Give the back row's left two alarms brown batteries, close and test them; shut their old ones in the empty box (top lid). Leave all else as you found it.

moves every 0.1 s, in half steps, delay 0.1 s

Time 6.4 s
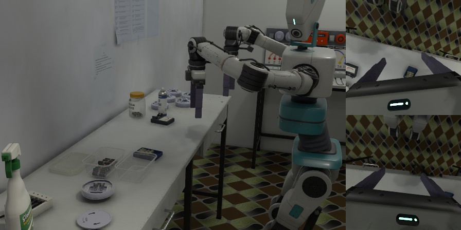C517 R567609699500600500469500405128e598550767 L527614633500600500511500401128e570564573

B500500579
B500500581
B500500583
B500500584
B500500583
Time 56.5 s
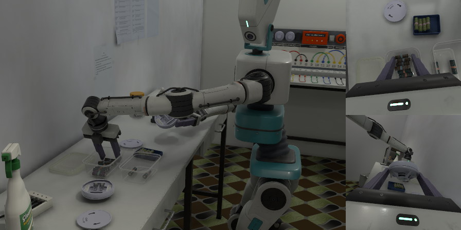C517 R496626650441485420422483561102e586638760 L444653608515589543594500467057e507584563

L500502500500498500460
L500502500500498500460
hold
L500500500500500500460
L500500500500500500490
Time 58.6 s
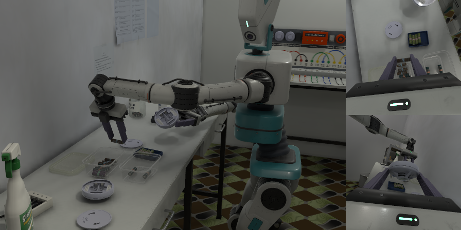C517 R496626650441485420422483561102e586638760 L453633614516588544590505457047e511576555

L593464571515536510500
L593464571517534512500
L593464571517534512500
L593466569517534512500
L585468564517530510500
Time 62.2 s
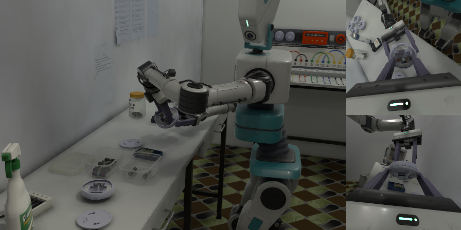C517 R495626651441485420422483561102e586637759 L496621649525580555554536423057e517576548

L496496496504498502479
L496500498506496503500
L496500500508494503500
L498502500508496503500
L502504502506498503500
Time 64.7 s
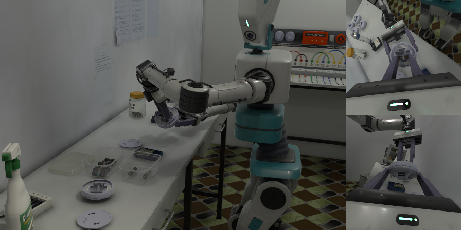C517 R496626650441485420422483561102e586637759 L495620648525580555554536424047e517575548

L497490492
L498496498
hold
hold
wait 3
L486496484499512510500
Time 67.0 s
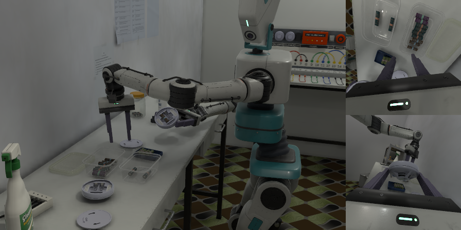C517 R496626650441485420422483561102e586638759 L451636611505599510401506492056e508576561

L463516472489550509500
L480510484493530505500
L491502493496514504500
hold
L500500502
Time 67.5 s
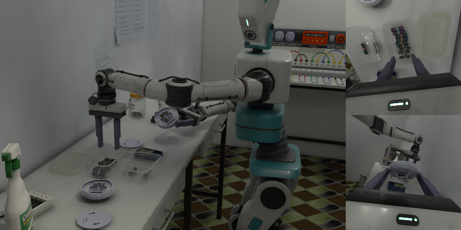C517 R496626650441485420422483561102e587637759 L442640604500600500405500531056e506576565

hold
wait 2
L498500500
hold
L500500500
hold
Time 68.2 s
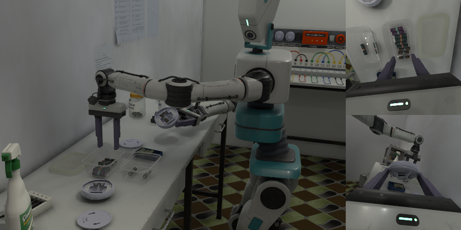C517 R496626650441485420422483561102e586637759 L442640605500600500405500531056e506576565

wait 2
L500500498496500502500
L500502498487500505500
L498504496475502509500
L497506494466502512500
L497506492458500515500
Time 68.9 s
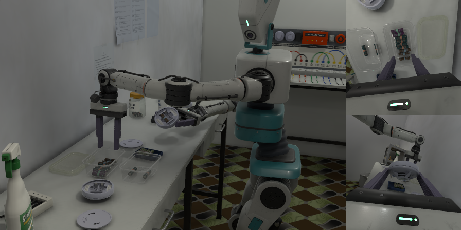C517 R496626650441485420422483561102e586637759 L442641604496599490405500532056e505575567

L499508492456500515500
L499520494464500512500
L498534496477500507500e493506527
L498546496
L498546498498500502500
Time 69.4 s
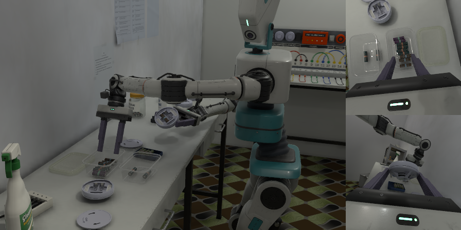C517 R496626650441485420422483561102e586637759 L441646602486590458405500532056e502576576

L500536500
L502522502
L500510502
L500504500500500500460
L500500500500500500460
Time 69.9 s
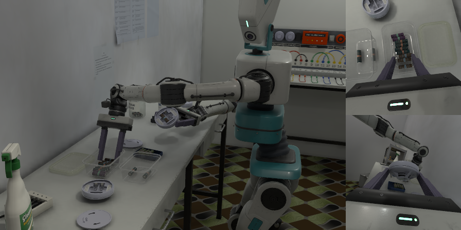C517 R496626651441485420422483561102e586638760 L441653602485589457405499532056e502579577

L500500500500500500460
hold
L500500500500500500460
L502500500500500500490
L502500500500500500490
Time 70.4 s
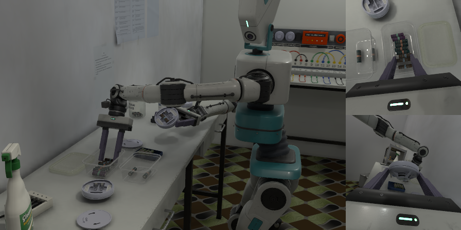C517 R496626651441485420422483561102e586638760 L441654602485589457405499532047e502579577

L500500500500500500490
hold
hold
hold
hold
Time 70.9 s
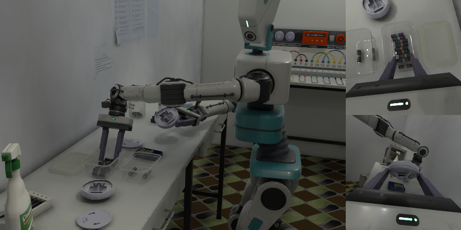C517 R496626650441485420422483561102e586638760 L441654602485589457405499532047e502579577

hold
L500488500
L500474500
L500454500
L502438500502498500500
L509434505506490501500
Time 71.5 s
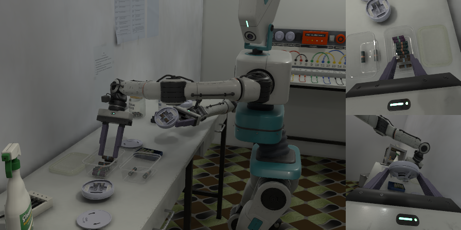C517 R495626650441485420422483561102e586638760 L441646602485589457405499532047e502577576

L519440512512480503500
L533456526521462506500
L548468538531446508500e509484475
L557476545536434506500
L563478549538428502500
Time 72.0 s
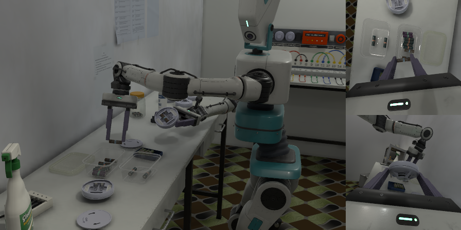C517 R495626651441485420422483561102e586638760 L450633609491595471400490498047e504572571

L565480550537424496500
L563478549535422492500
L563478549532422487500
L565478552530422483500e516506468
L565478552529422477500e516502470
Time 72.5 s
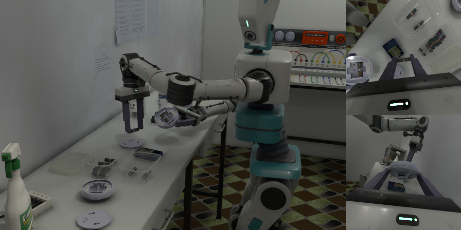C517 R496626650441485420422483561102e586638760 L467627622505600502427506432047e507573562

L563476551527424473500e518506468
L563476549524426468500e517508470
L563474549522426464500
L563472549519428460500
L563472549517430456500
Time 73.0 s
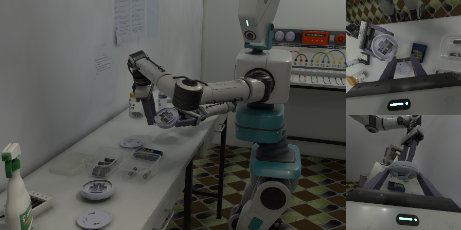C517 R496626651441485420422483561102e586637759 L484621636519592534493535407047e512575554

L559474547515436453500
L552476540513446455500
L535482528508462467500
L520490516504478478500
L509496509503490490500
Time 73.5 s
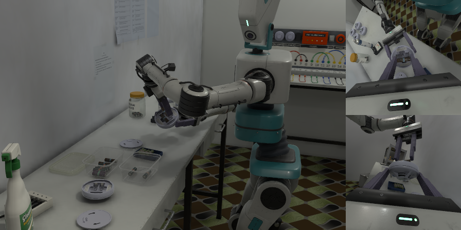C517 R496626650441485420422483561102e586637759 L497615646528579555550537422047e517577547

hold
hold
L500500500
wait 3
L503508506
L507518513500498500500
L508522515
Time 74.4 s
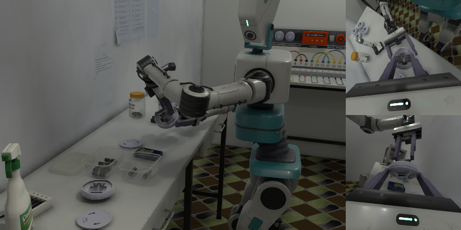C517 R496626650441485420422483561102e586637759 L498615648529577556553536423047e517578547

L506518515e496500504
L507516513e496498504
L505514513500500500500
L503514512
L500514516
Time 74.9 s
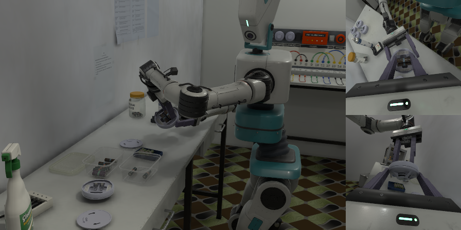C517 R495626651441486421422483561102e586637759 L500620651528578556554536424047e516579548

L500518518
L502518518
L503510510
L504502502500500500510
L502496496
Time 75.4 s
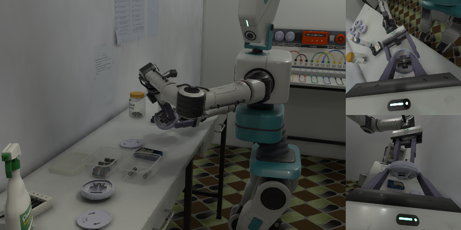C517 R495628652440486421423483561102e587637760 L499622654529578556554535423047e515580550

L503494494
L501496494
L503500494
L501498494498498504500
L497494490493496507500
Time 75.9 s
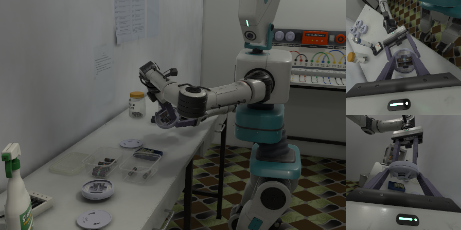C517 R496626650441486420422483561102e586637759 L500621652529577556554536424058e516579549

L495488487
L495486489
L491492491
L487502492496502500468
L487506494492504497500
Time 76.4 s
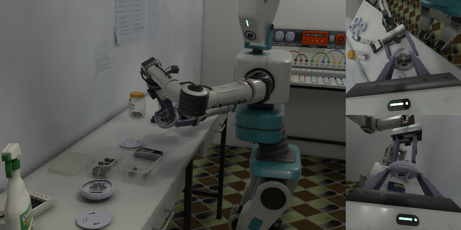C517 R495626651441485420422483561102e586637759 L498618650525580555554535423057e517577548

L487506494491506495500
L492506497492506497500
L500506502494504499500
L504506504
L503510506
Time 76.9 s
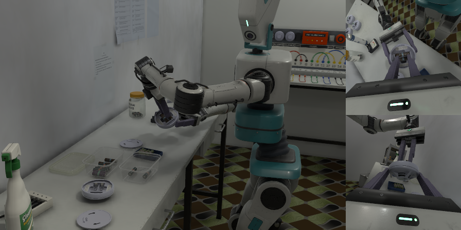C517 R496626650441485420422483561102e586637759 L496620649529583548551529419025e513577552

L505520511502500498500
L506528515504500496500
L508532517
L508532517504500498500
L510526515508496499500
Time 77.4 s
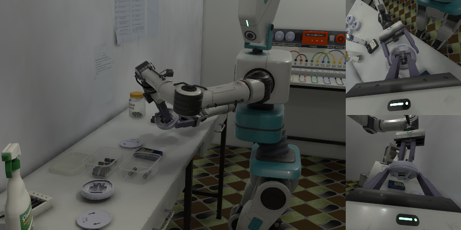C517 R495628651441487421422483561102e587637760 L496624651530582550552530420025e513579553

L511520509514492504500
L511516507513492506500
L509514507510494503500
L507514509502500498500
L507512509492504495500
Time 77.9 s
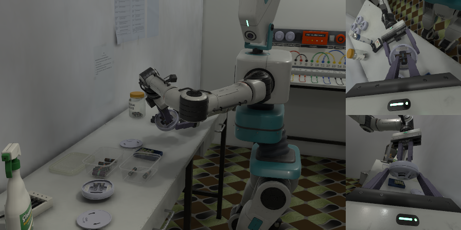C517 R496629652441489420422482560102e587636761 L497626652524577559555539426025e517582547

L506502503490504497500e486488517
L502492496494502501500
L501482488498500504500
L498478484500498502540
L494476485500498502540
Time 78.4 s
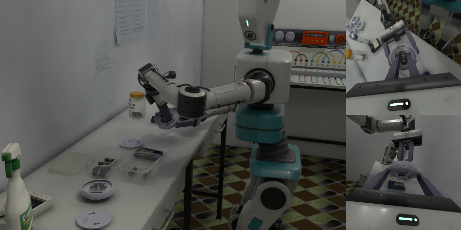C517 R496627651441486421422483561102e587637760 L497623651526580554553535423025e516579549

L493478487500500500540
L495480487500500500540
L495484489500500500540
L497490494500500500540
L498496498500500500540
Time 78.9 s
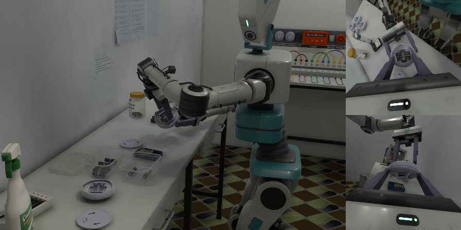C517 R496626650441485420422483561102e586637759 L495618647525580555554535423065e517578547

L498498498500500500540
L498500500500500500520
L500500500
hold
hold
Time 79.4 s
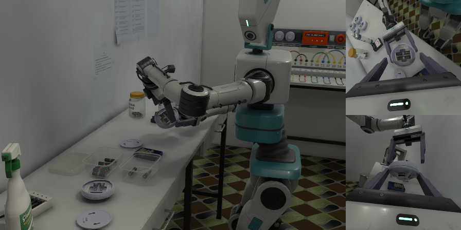C517 R496626650441485420422483561102e586637759 L495617647525580555554535423116e517577547

hold
L480508500491500505500
L456522501483502510500
L432552514470504515500
L417578525462504520500e446488590
L410588530459504524500e445486609
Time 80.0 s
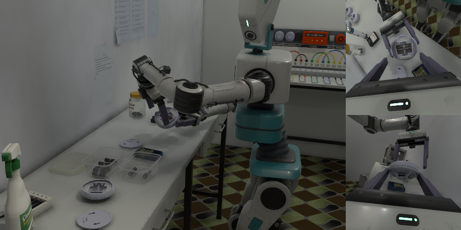C517 R496626650441485420422483561102e586637759 L486623648520588544550529419116e511576555

L408588530457504523500e455492616
L412582528459504522500e464502619
L423572525464504520500e475506616
L444552518474504515500e489506583
L467532510485502510500e496502550
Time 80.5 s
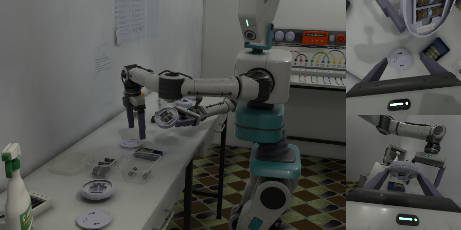C517 R495626651441485421422483561102e586637759 L463645655505600508543505410116e500575586

L483514504493500507500e497504524
L494504503498500504500e502500504
hold
hold
hold
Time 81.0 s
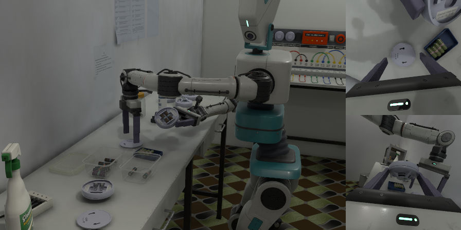C517 R496626650441485420422483561102e586638760 L459650657500600500542500409116e499576594

hold
hold
L500510500
L500518500
L500524500
L500526502
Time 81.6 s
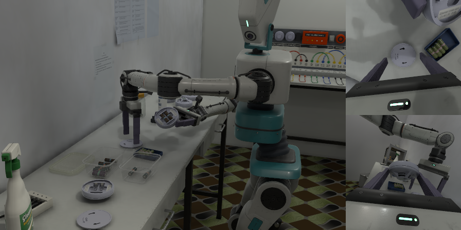C517 R496626651441485420422483561102e586638760 L459651657500600500542500409116e499577594

L500522500
L500516500500500500460
L500508500500500500460
L500502500500500500460
L500498500500500500460
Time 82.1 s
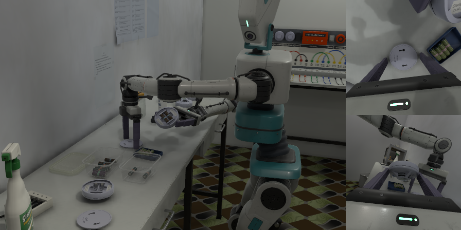C517 R496626650441485420422483561102e586638760 L459656657500600500542500409107e499580594

L500498500500500500490
L500500500500500500490
L500500500500500500490
hold
hold
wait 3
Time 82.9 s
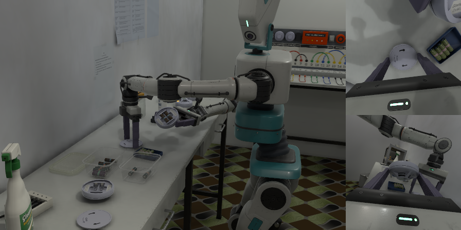C517 R496626650441485420422483561102e586638760 L459656657500600500542500409098e499580594

L500490500
L500478500
L500460500
L502444500
L504432500502500500500
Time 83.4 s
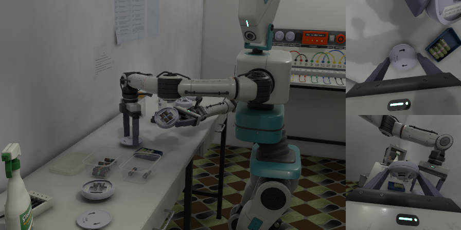C517 R496626650441485420422483561102e586638760 L458652657500600500542500409098e499578594

L508428499504500498500e504464484
L517422492511500493500e506464468
L529416489519502490500
L544410483530502485500
L555408480536502482500
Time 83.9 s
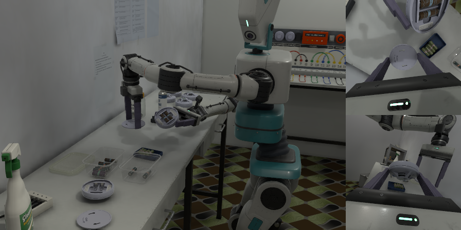C517 R496626651441485420422483561102e586637760 L462631656503600508542506410098e500569586

L563426475538502480500
L570452472538502480500e533518401
L576494468538502480500
L576524468536502482500
L557530474528500485500
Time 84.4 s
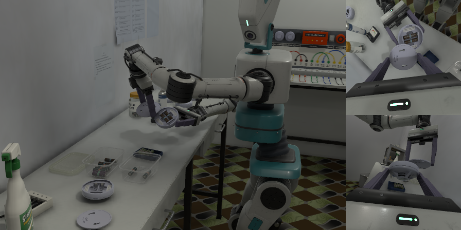C517 R496626651441485420422483560102e586637760 L480616649518589542544531415098e509572560

L536522484517500490500
L519514494509502495500
hold
hold
hold
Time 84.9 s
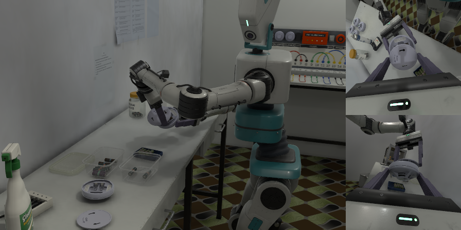C517 R496626651441485420422483561102e586637759 L489621645525580555545540421098e516579548

hold
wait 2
L508500505500502504500
L515500510499504508500
L521500512499504512500
L523500513499504512500
